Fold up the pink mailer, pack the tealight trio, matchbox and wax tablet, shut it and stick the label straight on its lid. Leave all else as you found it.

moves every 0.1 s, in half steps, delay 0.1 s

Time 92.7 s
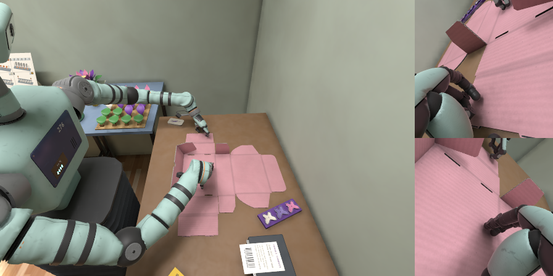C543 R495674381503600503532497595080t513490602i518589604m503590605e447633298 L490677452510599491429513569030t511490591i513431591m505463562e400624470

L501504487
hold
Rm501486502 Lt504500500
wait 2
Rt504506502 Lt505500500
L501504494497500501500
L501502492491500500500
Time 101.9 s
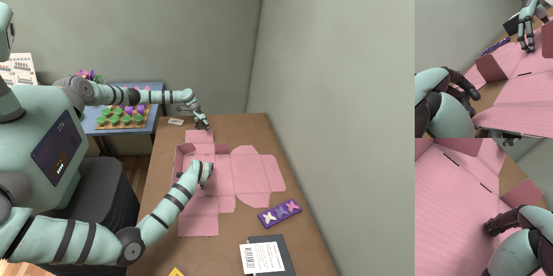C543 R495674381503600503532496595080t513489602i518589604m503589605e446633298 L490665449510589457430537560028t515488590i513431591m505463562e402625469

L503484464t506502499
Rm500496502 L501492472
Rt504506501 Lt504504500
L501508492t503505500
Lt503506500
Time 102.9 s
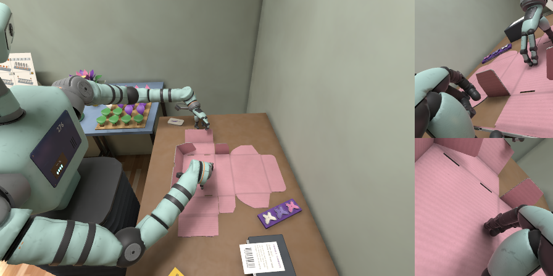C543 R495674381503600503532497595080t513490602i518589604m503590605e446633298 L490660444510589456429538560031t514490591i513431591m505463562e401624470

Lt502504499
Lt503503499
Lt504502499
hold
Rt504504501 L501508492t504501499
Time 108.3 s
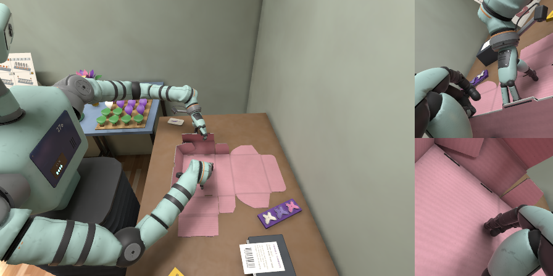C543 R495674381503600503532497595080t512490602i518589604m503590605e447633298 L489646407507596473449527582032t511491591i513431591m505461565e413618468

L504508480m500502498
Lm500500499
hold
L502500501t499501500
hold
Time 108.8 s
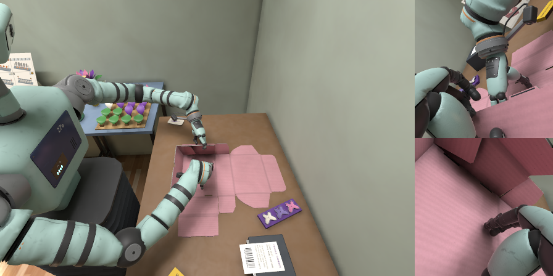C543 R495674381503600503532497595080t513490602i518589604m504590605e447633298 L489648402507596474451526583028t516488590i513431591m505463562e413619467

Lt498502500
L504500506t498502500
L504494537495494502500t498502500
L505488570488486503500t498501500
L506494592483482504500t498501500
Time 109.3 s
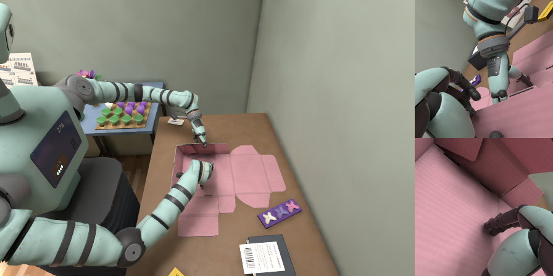C543 R495674381503600503532497595080t513490602i518589604m504590605e447633298 L489647408507595471448528580030t514490591i513431591m505463562e409618470

Rt504504501 L506502603482480505500t499500500m500500501
L507506599485480504500
R501526494 L508504586489482506500
R501492487 L506476561493488506500
R502450481502504501500m499495501e515484471 L504450532503496503500
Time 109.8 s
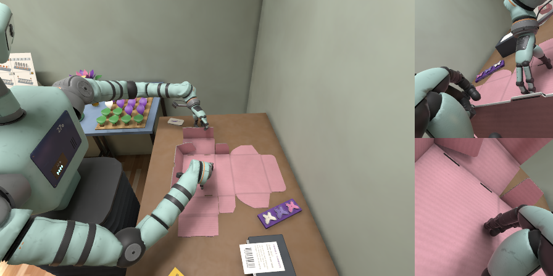C543 R495674380502600502532497595080t514491602i518589604m504591605e447633297 L490646433510591460434536566030t513490591i513431591m505463563e401616474

R497414477508520501500t500500501m499497500 L497454492522510501500
R484406467514538504500t497497501m500502499 L485470459538524499500
R470414454515546505500m501504499 L482478446545532498500
R458426447516546503500t497498500 L485484450542530499500
R447444440516546503500 L493490471526518500500
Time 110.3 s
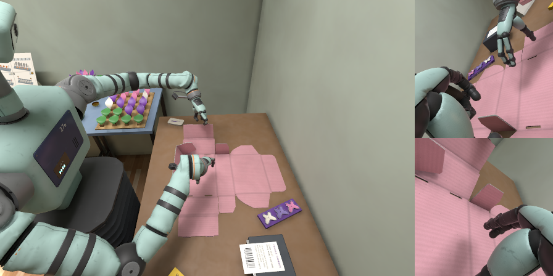C543 R492653372502599512558489581080t514490603i518589604m503588606e445634283 L489638428505599485447515583030t513490591i513431591m505463563e408605476

R441458435515546505500
R433472434515546506500
R434482436514542504500
R458490460508526501500
R485496485
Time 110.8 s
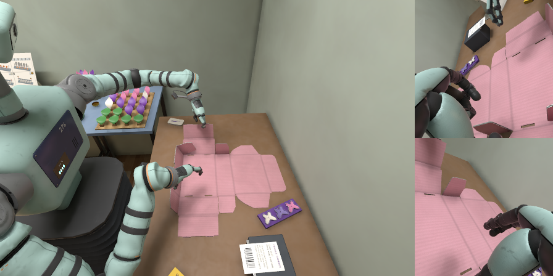C543 R476644356507597524585481549080t513490603i518589604m504589606e431644273 L488637426504600492451509587030t513490591i513431591m505463563e410604476

hold
R501500498
hold
hold
L495496496
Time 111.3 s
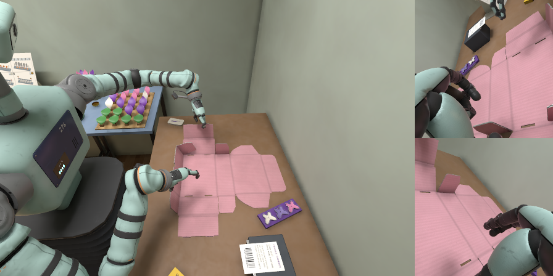C543 R476644355507597524586482548080t513490603i518589604m504589606e431645273 L488637426504600492451509587030t513490591i513431591m505463563e410604475

R497500497 L493496495
R497500497 L493496497
hold
hold
hold
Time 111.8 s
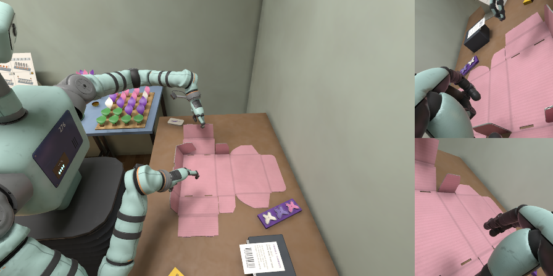C543 R475644355507597524586482548080t513490603i518589604m504589606e431645273 L487637426504600492451509587030t512490591i513431591m505463563e409604476

Lt500500501i500499502
Lt501503506i500495508m500499509
Lt503510511i502487512m499492526
Lt499516511i503484510m498468539
Lt500517507i504488506m499450533
Lt499510502i503495502m500462517
Lt500504500i502497500m500477502
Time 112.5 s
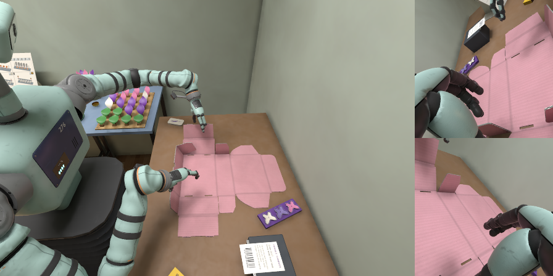C543 R475644355507597524586482548080t513490603i518589604m504589606e431645273 L487637426504600492451509587075t513507604i516413604m503427606e409604476

Lt500502500m500489499
hold
hold
hold
Rm500499500
Ri498500500m499485499
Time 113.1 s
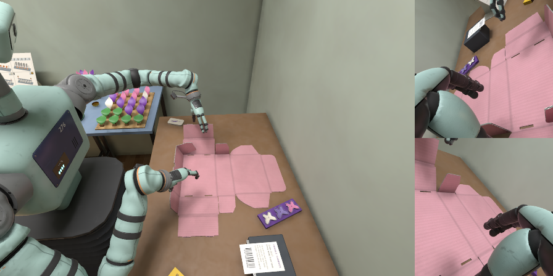C543 R475644355507597524586482548080t513490603i518589604m504589606e431645273 L487637426504600492451509587081t513510603i517411604m504411605e409604476

Ri497500500m500462488
Ri496500500m501452469
Ri497500500m502465462
Rm501484472
Ri499500500
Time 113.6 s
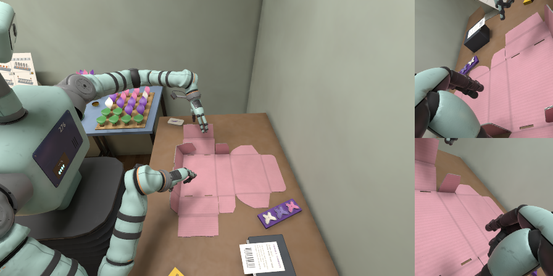C543 R475644355507597524586482548061t513490603i514589604m505539573e431645273 L487637426504600492451509587081t513510603i517411604m504411605e409604476

Rm500498494
Rm500499496
R491502496502502501500t500505501i499495501 L504502471502502501500
R477510488506504501500t500509500i499489498 L516514424504504502500
R469516480509504500500t500511495i500489495 L522526394506504502500
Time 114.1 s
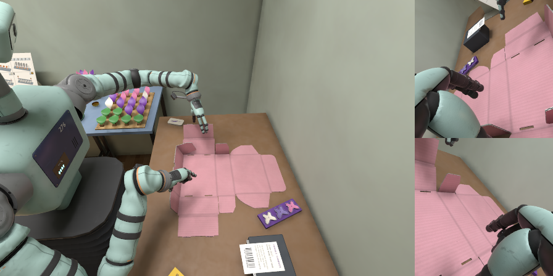C543 R474645355507597525586482547056t513492604i513586605m505536563e428646271 L489638421503600493452508587081t513510603i517411604m504411605e414606473

R469518480510504498500t500513488i500489488 L523532386506504501500
R469518482510506498500t500511487i500491488 L519550406506504501500
R468518484510506498500t501508498i501494499m500500499 L509582443506504502500
R470520485510504498500t500500499i500500499 L503604473
R471522487509504500500t500502498i500499499 L500614491
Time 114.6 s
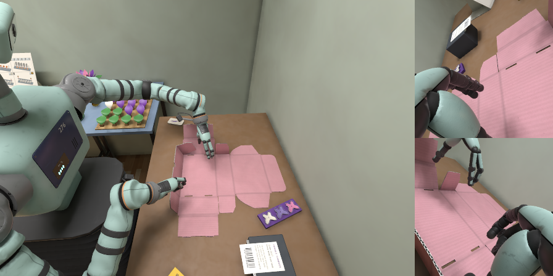C543 R466651350510594534588476541031t513509595i513570595m505536562e414651264 L494655398500600498455502590081t513510603i517411604m504411605e425617460

R479528489509506500500t500508497i501491495m500500498 L496596498501500498500
R492532492512506498500t500498499i500500498m500500501 L496560500
R504534495509504500500t500500499i500501500m500500501 L498538499
R512534498507504499500t500497498i500504500 L498532499
R514534502i500501499 L497528501
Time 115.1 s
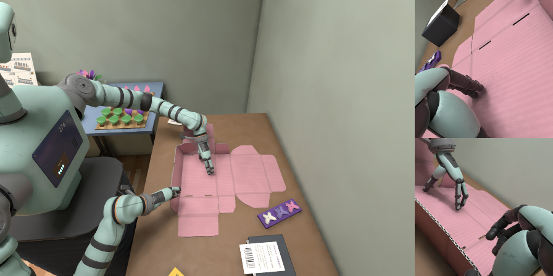C543 R464660348512590541590472534029t513510593i513568592m505536562e404652260 L494674398501600498456503590081t513511603i517411604m504411605e422625456

R518534503 Lt499499500
R520534504502500501500 L498526504t500498501m500498501
R520534504
R529520504498496499500 Lt500497501m500497502
R541496505494486499500 Lt500496501
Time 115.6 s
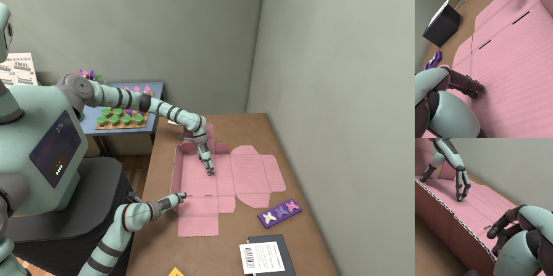C543 R468669349513589543590471534029t513510591i513568591m505536563e406651260 L494674397503600497455503589081t513513602i517411604m503412604e422626456

R552484512491472500500
R557482525487460501500 Lm500497502
R551482539485454500500 Lt501496502
R539482552485452500500
R522482560486454498500 Lt500495502m500496502
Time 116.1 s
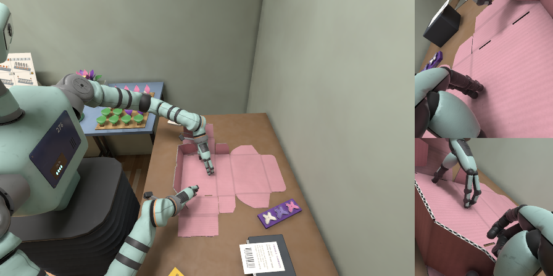C543 R480666355501594535573476564030t513509591i513568591m505536563e435636260 L494674397503600497455504589081t513512603i517411604m504412605e422626456

R507484560487458494500t500501500
R493490556490462493500 Lt500495501
R484496552494466493500 L497528501t500495501m499496501
R478498545497468492500 Lm499496500
R474502539497470492500
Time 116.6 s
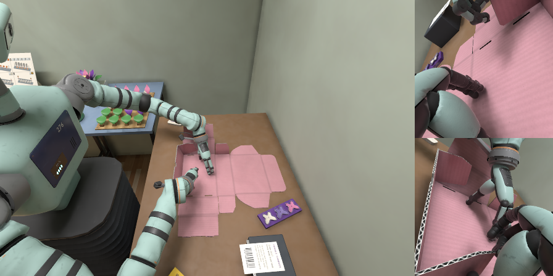C543 R479664371496597525543480588029t512510591i513568591m505536563e449627271 L494674398503600497455504589081t513511603i517411604m504411606e422626456

R472508534498474495500
R470510528498480495500 Lt500494501m499495500
R477506518499488497500
R491502507t500500499 Lt500494501
Lt500494501
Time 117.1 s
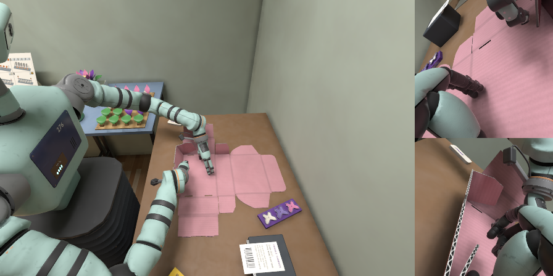C543 R471666378497598522525480595029t512510591i513568591m505536563e450627275 L494674398502600498455503589081t513511603i517411604m504410605e422625456

hold
Rt501500499 Lt500495500m498497501
Rt501499500
R504500500
R507500499 Lt500494501
R509500500t501499500
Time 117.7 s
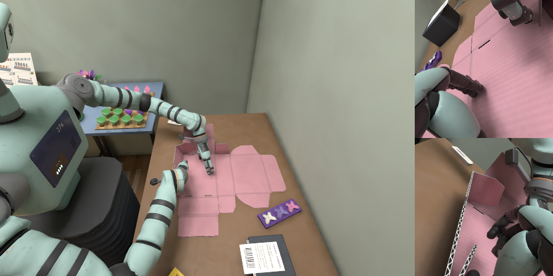C543 R471666378496598522525480595029t513510591i513568591m505536563e450627276 L494674398502600498456503590081t513511602i517411604m504409605e422625456

Lm498498501
R504500500
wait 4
Lm498498501
hold
hold
Lm499499501
hold
Rt499500500
hold
hold
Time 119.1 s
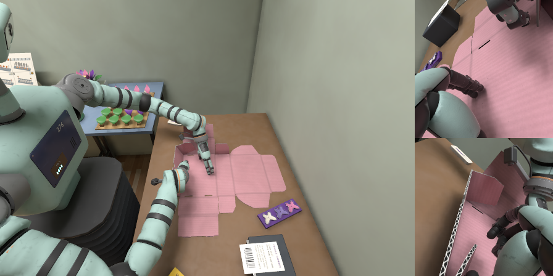C543 R472666378497598522525480595030t513510591i513568591m505536563e450627276 L494674398503600498456503590081t513511602i517411604m504410605e422625456

R524494484501510503500 L500530500
R542488468501522507500 L500534500
R543490456502532510500t501500500
R539490451505536509500 Lt499494502m498499501
R523482451505534509500
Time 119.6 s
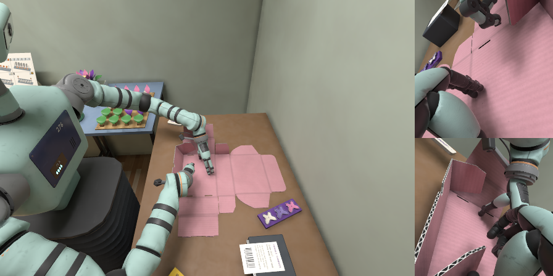C543 R479664371496597524543480588030t513510591i513568591m505536563e448627269 L494674398503600498456503590081t513511602i517411604m504410605e422626456

R505470452505530509500 Lm498499501
R487452460
R485442465500506500500
R527462464496504498500 Lt499493501
R573492458494504499500
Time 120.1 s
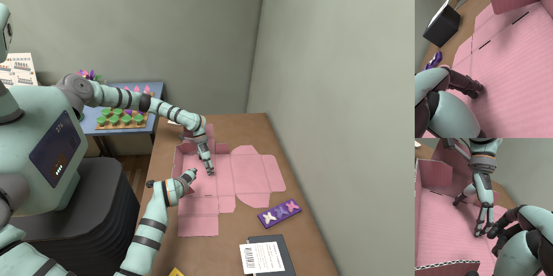C543 R479653359497596528559479578030t513510591i513568591m505536563e446623258 L494674398503600498456503590081t512512602i517411604m503411605e422626456

R596504454491506496500 Lt500494501
R601508454490508493500 Lm499498502
R599520462487510494500
R598532470487512494500
R596542479486512492500
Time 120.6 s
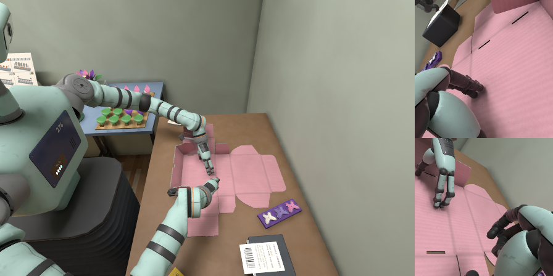C543 R504656347503598518564484575030t513510591i513568591m505536563e451617260 L494674398503600498456503590081t513512602i517411604m503410605e422626456

R590554484487510490500
R562576492492508494500
R534590497495504496500
R515568500497502497500
R505538504
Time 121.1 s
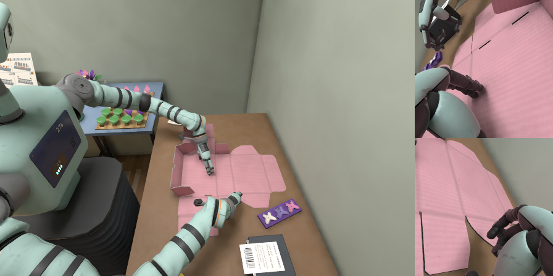C543 R521674343509599510568486572030t513510591i513568591m505536563e452622270 L494674398503600497456504590081t513512602i517411604m504410605e422626456

R502518512
R504506517
R504504517
R503504514
L500534500
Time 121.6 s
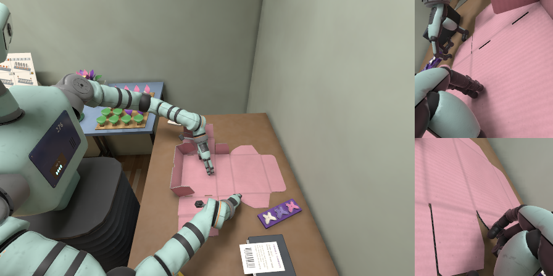C543 R521676346510599510568486572030t512510591i513568591m505536563e452623273 L494674398503600497456504590081t513512602i517411604m503410605e422626456

hold
Lm499497501
Rt503501500
hold
Rt504501500 Lt500494501
R505504509
R504506511
R504504511506500501500t505502499 Lm500497501
R505502509517500501500t505503499
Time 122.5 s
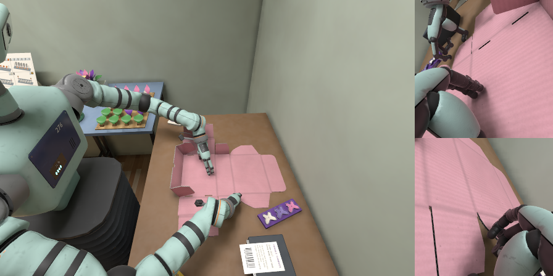C543 R521676347510599511568485572031t511509591i513568591m505536563e452623273 L494674398503600497456504590081t512512602i517411604m503411605e422626456

R503500508523502501500t506503499
R504498506523502501500 Lm500496501
R503496508523500501500t507503499
R503492508522500501500t507503499
R503490508517500501500 Lt500494501
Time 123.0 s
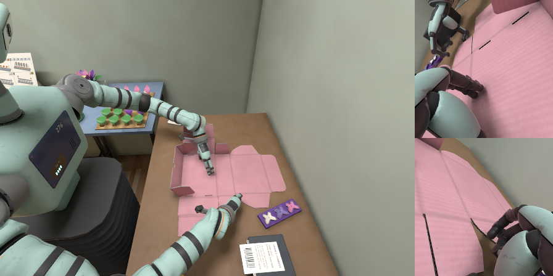C543 R521675346509595530568472568030t511509591i513568591m505536563e449626270 L494674398503600497455504589081t513512602i517411604m503411605e422626456

R503488508513502501500t508504498
R504492511511502500500
R503498512 Lm500495501
hold
hold
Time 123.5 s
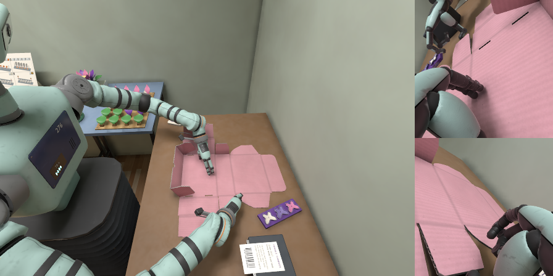C543 R521672346509593537568467566029t512511591i513568591m505536563e448626268 L494674398503600497455504589081t513512602i517411604m503411605e422626456

hold
Rt507502499 Lm500495500
R503502512
R503494514506502502500t507501499 Lt501494501m500494500
R503484514511502500500
R503478519513502501500
R502476520511500500500 Lm500494501
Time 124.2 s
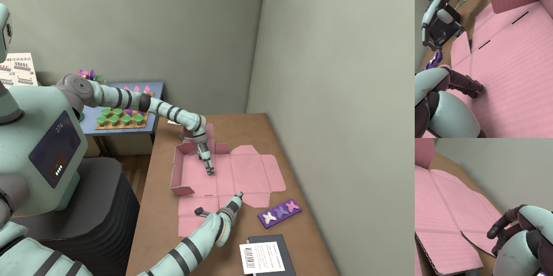C543 R521669347509590542568464563028t513511591i513568591m505536563e448626267 L494674398503600498455503589081t513512602i517411604m503411605e422626456

R501476527508500501500
R503478529t506499499 Lt500493501
R503482534
R503484534t504497499
R502494525t503496500
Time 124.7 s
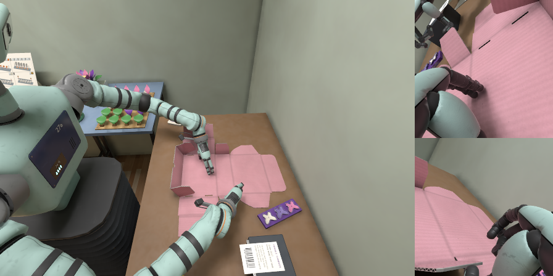C543 R521661353508589545568462562026t517513590i513568591m505536563e450624269 L494674398503600498455503589081t513511602i517411604m504410605e422626456

Rt501496500
Rt501495500
Rt500495500
Rt500495500 Lt500494502
Rt500495500
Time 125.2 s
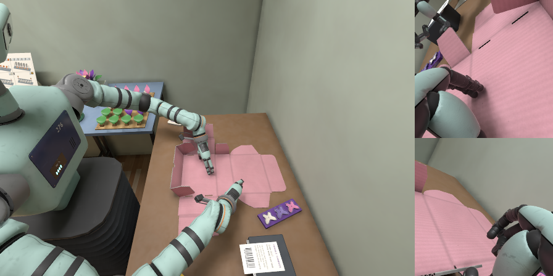C543 R521660354508589545569462562029t515511590i513568591m505536563e451623269 L494674398503600498455503589081t513511602i517411604m504410605e422626456

R500508509t500496500 Lm500496500
R499502528492500499500 Lt500493502m500495500
R500498550481500498500
R501508564476502500500
R501524572474502500500
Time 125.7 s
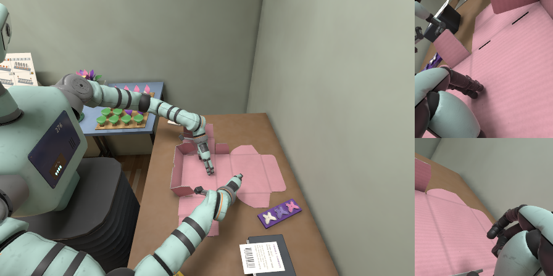C543 R520658361509594534568470566029t513510591i513568591m505536563e455620276 L494674398503600498455504589081t512512602i517411604m503411605e422626456

R501544572472500499500 Lm501494500
R505544568475500498500
R504542556477502499500t500500499 Lt501494501
R501544544481502498500
R500530526487500499500t499501499 Lt500495501m499495501
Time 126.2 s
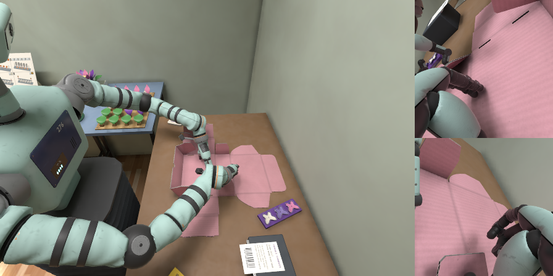C543 R520670377509599512569485571031t514508591i513568591m505536563e457619297 L494674398502600498455503589081t513511602i517411604m504410605e422625456

R502512510t499501499
hold
Lt499495501
Rt500500499
Lm499495501
R504504500t500500499
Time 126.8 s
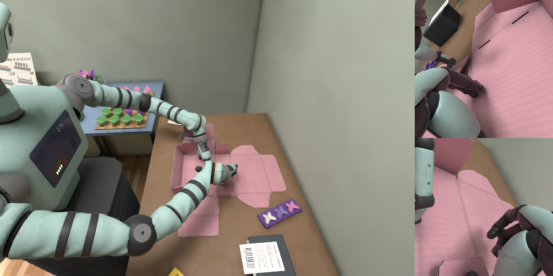C543 R520671378510599509568487572030t513510591i513568591m505536563e456619300 L494674398503600498455503589081t513511602i517411604m504410605e422626456

hold
hold
Lm499495501
hold
L498534499
hold
Lm499495500
hold
Lt499495501
Rt499499500
Lm498496500
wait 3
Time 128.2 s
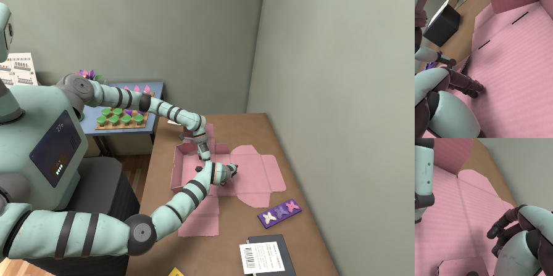C543 R520671378510599509568487572030t512509591i513568591m505536563e456619300 L494674398503600498455503589081t513511602i517411604m503410605e422626456

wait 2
R503482482t501500499
R505464463
R506466450
R506474441t501500500 Lm499496501
R505482439
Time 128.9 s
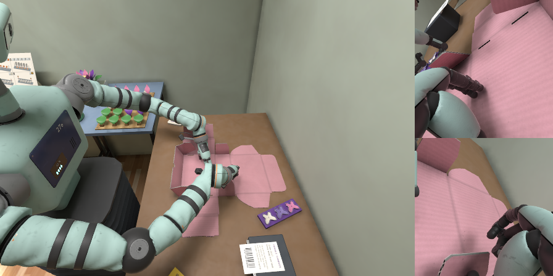C543 R520664368510599510568486572029t513510591i513568591m505536563e458618288 L494674398503600498455503589081t513511602i517411604m503410605e422626456

R504486436
R494468434
R480452430
R459470423
R443496416
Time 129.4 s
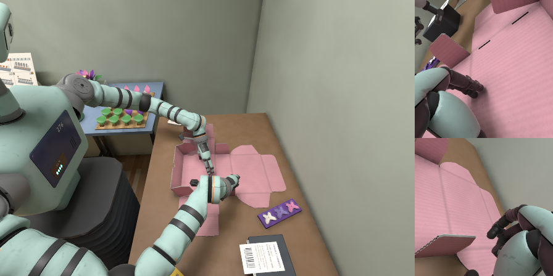C543 R515655349510599510568486572029t513510591i513568591m505536563e454616267 L494674398503600498455503589081t513511602i517411604m503410605e422626456

R436512416
R435522418t499500500
R437534420
R441548429
R460574452
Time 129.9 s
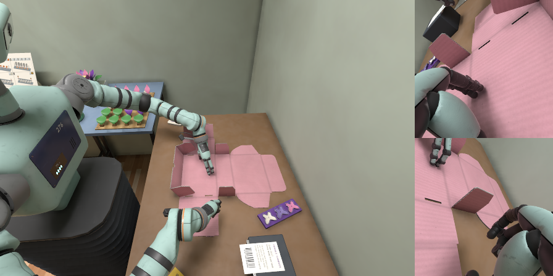C543 R496662326510599510568486572029t513510591i513568591m505536563e438619243 L494674398503600498455503589081t512511602i517411604m503410605e422626456

R479590473
R493570491
R503538499 Lm500496501
R504516506
R503506514
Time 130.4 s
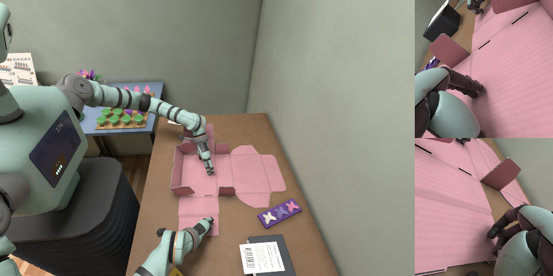C543 R493677323510599509568486572029t512510591i513568591m505536563e433625243 L494674398503600498455503589081t512511602i517411604m503410605e422626456

R505506518 Lm500496500
R506506516t502499500 Lt500495501
Lm501496500
Rt504500500 Lt501495501
Lm501496501
hold
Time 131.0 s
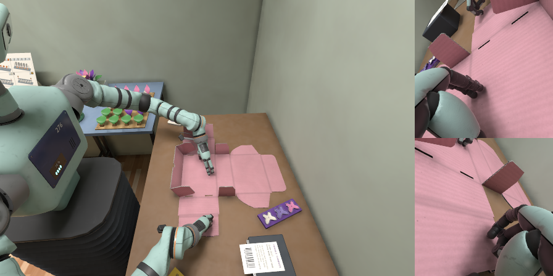C543 R493676325509599509568487572030t511510591i513568591m505536563e433626245 L494674398503600498455503589081t512512602i517411604m503410605e422626456

Rt505501500
hold
R503506508t506501500
R503506512
R503506512508500501500
R504504511517500501500
R505502509523502501500 Lt501494501m501496501
R505500509526502500500t508502499
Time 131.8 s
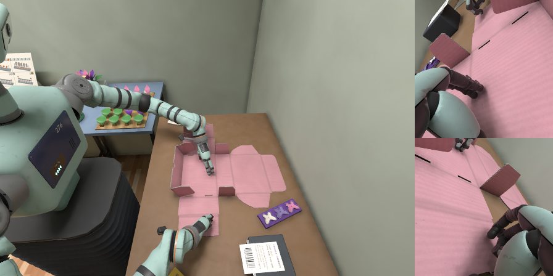C543 R493676326509598518568481571031t510509591i513568591m505536563e432625243 L494674398503600498455503589081t512512602i517411604m503411605e422626456

R503498508524500500500t508503499
R503494508522500501500
R505492509519502502500t509503499
R504488511515502500500 Lt501494501m501495501
R504488511511502500500t510504498
